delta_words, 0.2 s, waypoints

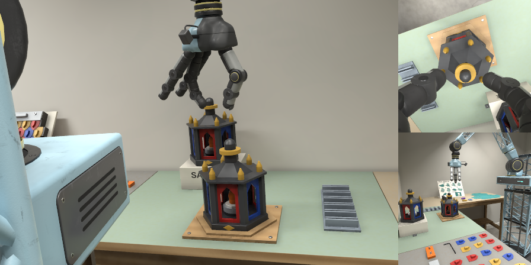R 26 99 848, -1 100 2, -80 -2 60, 47, tips 0 -36 176, 30 125 157, 0 34 178, -30 124 158. Camera 423, -2 20 98, 100 8 0

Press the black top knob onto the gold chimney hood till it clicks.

done
